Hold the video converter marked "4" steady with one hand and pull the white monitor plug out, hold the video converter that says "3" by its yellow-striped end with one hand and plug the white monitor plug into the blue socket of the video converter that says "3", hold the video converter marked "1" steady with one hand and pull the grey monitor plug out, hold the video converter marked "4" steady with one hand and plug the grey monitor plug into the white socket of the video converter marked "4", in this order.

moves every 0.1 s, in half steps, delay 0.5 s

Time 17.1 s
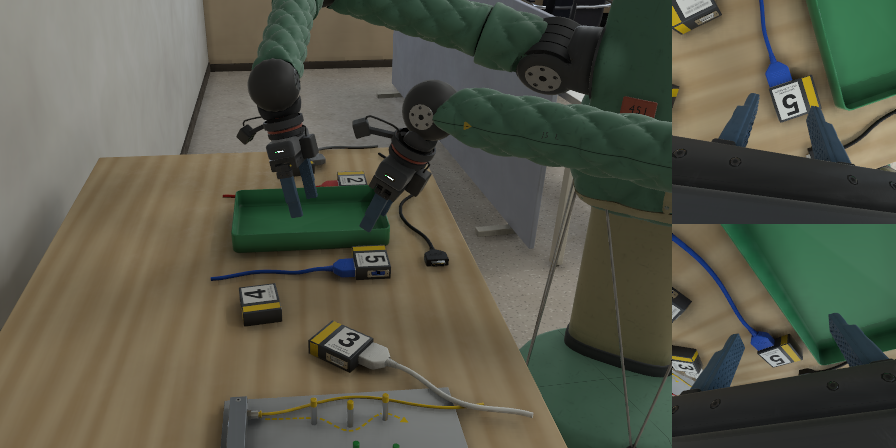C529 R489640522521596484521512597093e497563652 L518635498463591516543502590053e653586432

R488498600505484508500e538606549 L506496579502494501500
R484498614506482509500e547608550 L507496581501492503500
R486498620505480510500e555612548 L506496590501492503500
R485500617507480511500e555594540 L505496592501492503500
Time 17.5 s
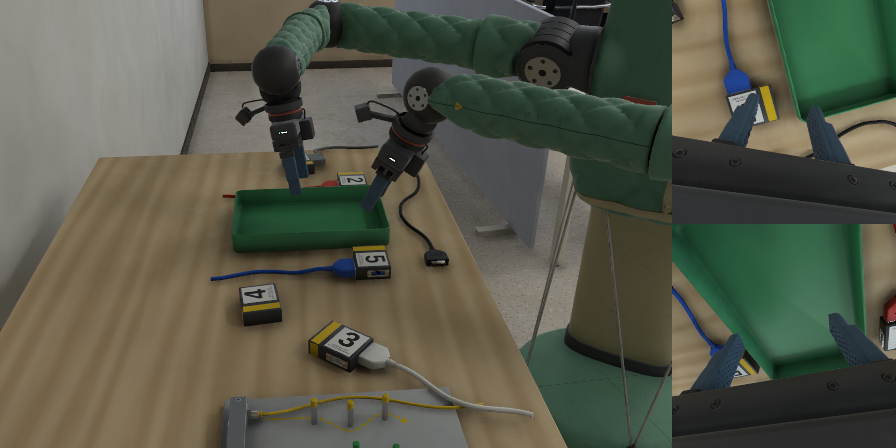C529 R486640544516598487508512599093e501591672 L518635515460590515537502593053e647583437

R484504614508482510500e554576538 L506498590501490503500
R485512613506482509500e561562546 L505498587502492504500
R487520607506482509500e560532555 L506496583502492504500
R489524596506484509500e558500563 L505496573502492501500
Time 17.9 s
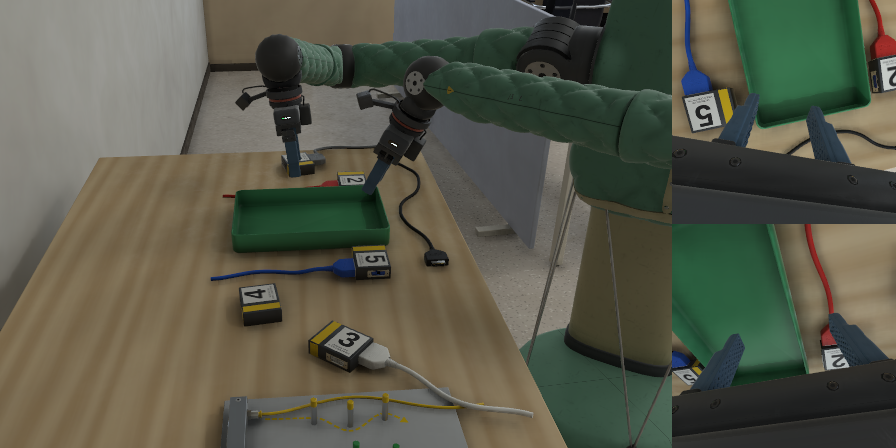C529 R483641562512599491496510599093e510621684 L519635530459590513533501594053e640581442

R489524584508486507500e552480564 L506496564502494501500
R491520560506490506500e537468551 L504496547
R496516537502494504500e525480532 L503498530501498503500
R499510521502496501500 L502498515
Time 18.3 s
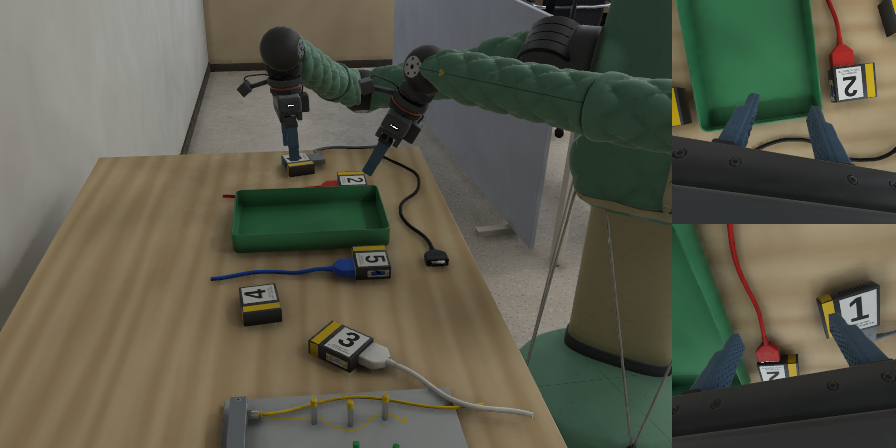C529 R479643590505600495480505598093e524641693 L520635552456589511526501597053e630578451

R501504510 L503496507
hold
hold
hold
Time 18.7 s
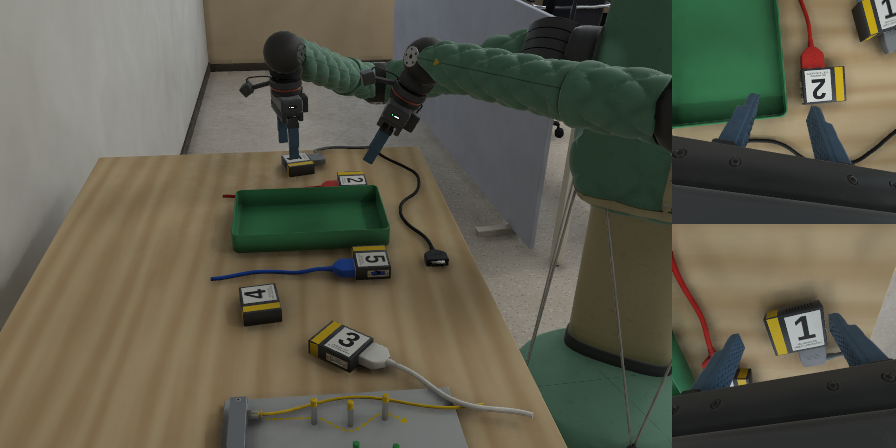C529 R477649606500600499471501596093e535640706 L520635564454588510522500598053e624576459

hold
hold
L503498499
R502496497
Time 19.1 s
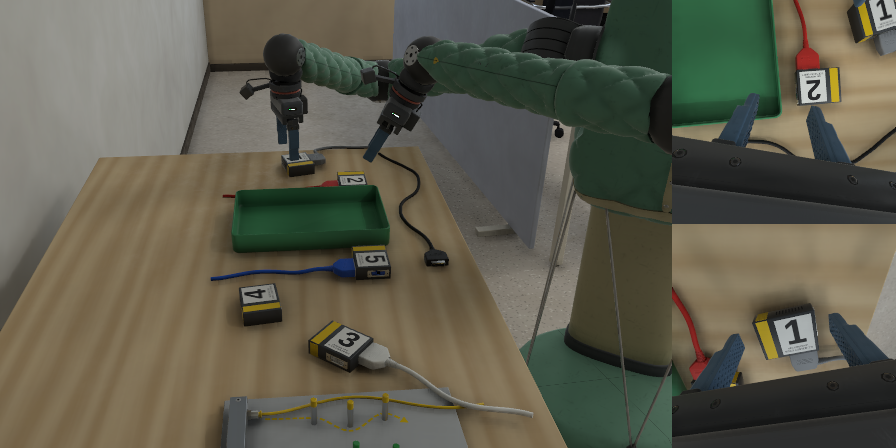C529 R476650608500600500469500595093e538639708 L520634566454588510521500598053e622576460

L503498499
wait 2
R503502502 L503496499
R504510505
R505524503
R505536503
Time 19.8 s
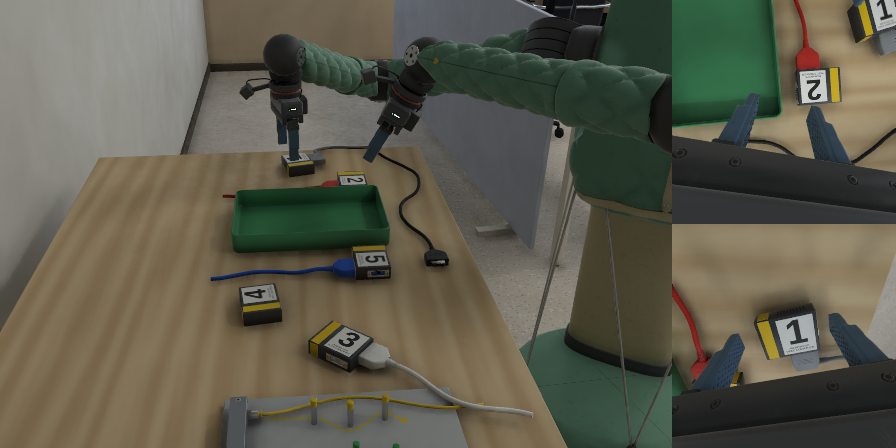C529 R476650607500600500470500595093e537639708 L520635566454588510522500598053e623576460

R507538504
R506530501
R504518500
R504506500
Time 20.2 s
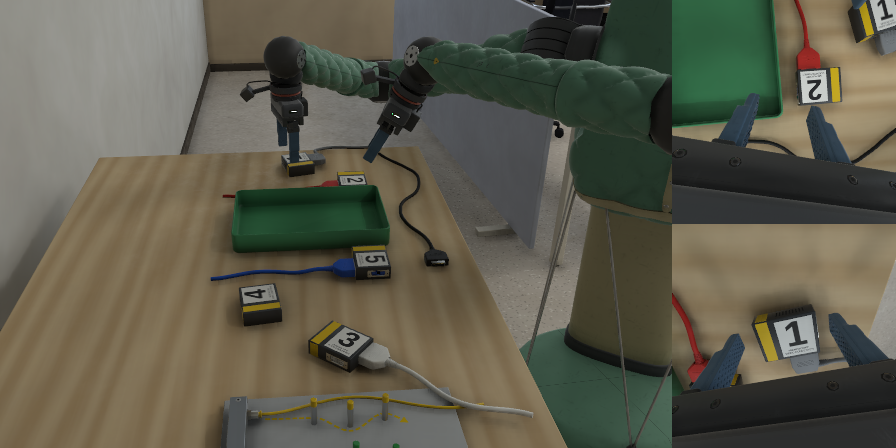C529 R476652608500600500470500595093e538640709 L520635565454588510522500598053e623576460

hold
hold
R502496501500500500469
hold
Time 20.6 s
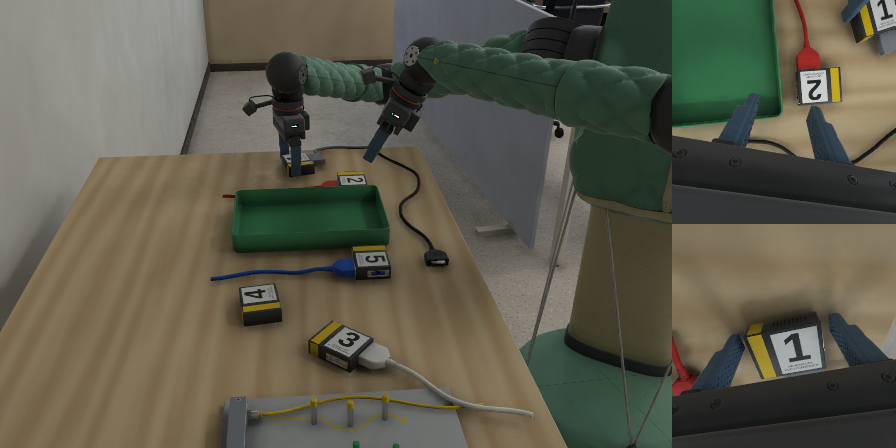C529 R477660608500600500470500595093e541642710 L520635565454588510522500598053e623576460

hold
hold
hold
hold
hold
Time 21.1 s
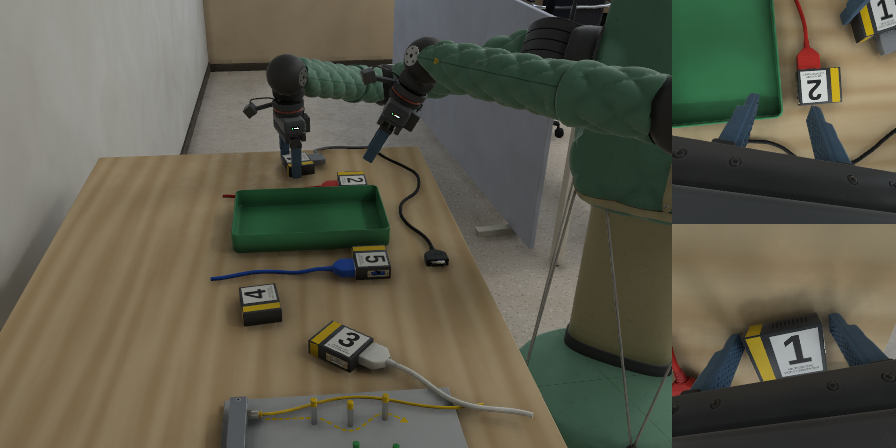C529 R477661608500600500470500595093e542642710 L520635565454588510522500598053e623576460

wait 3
R503496502
hold
hold
R502496501
hold
hold
R502486501
R503472499
R503452499
R505438496500502500500
R514444481500508500500e471476487
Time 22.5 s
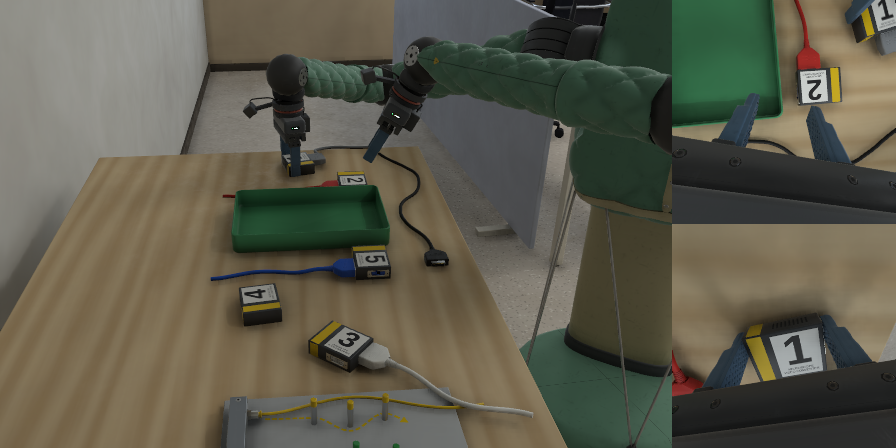C529 R477661608500600500470500595076e542642710 L520635565454588510522500598053e623576460

R525458463500514500500
R536476440500520500500
R548488421500528500500 L502498501
R552494414500530500500 L502498501
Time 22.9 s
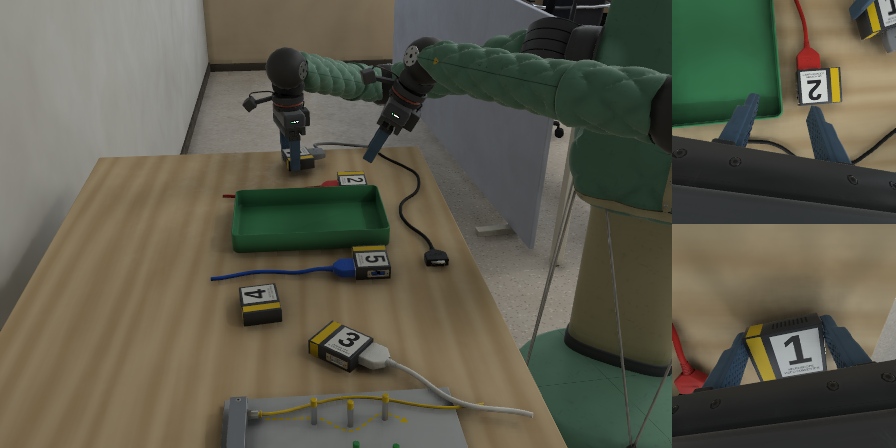C529 R477656608500600500470500595076e540642709 L520635565454588510522500598053e623576460

R554496411500532500500e446450462
R554494411498532499500e443442459
R551494416498530499500e444440457 L503496502
R544496428498526499500e452448459
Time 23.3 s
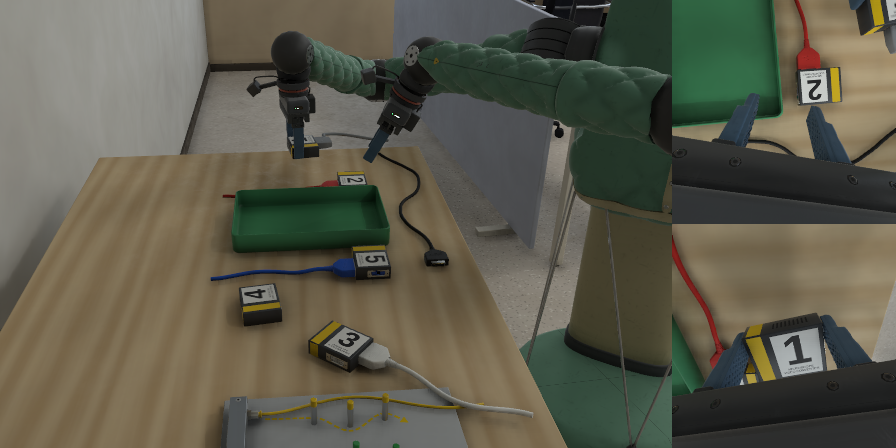C529 R482648600500600500479500598076e534637706 L520635565454588510522500598053e623576460

R534496444498520499500e461448464 L501496503
R526496462498514499500e473462474
R519498476500510500500
R510496487
